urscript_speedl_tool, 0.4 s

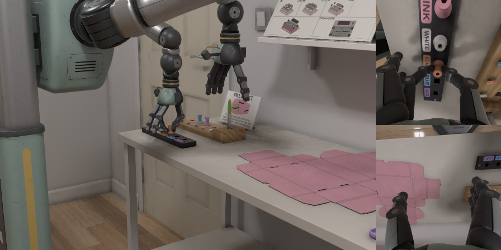R 122 240 1433, 0 100 0, -57 0 82, 126, tips 0 -75 145, 23 74 147, 0 74 147, -23 74 147. L -66 408 1686, -3 100 -2, 83 4 55, 9, tips 0 14 144, 23 -77 145, 0 -13 146, -23 -78 145. Base. Camera 448, 0 23 97, 100 1 0

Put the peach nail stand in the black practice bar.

speedl(in_tool([0.001, 0.000, -0.001, 0.00, 0.00, 0.00]), a=5) # right
rq_move(0) # right
set_thumb([0.000, 0.000, 0.000]) # right
set_index([0.000, 0.000, 0.000]) # right
set_middle([0.000, 0.000, 0.000]) # right
set_ring([0.000, 0.000, 0.000]) # right
speedl(in_tool([0.000, 0.001, 0.033, 0.00, 0.00, 0.00]), a=5) # left
rq_move(255) # left
set_thumb([0.000, -0.008, -0.003]) # left
set_index([0.000, -0.003, 0.000]) # left
set_middle([0.000, 0.012, -0.008]) # left
set_ring([0.000, 0.000, 0.000]) # left
set_base([0.000, 0.000, 0.000])
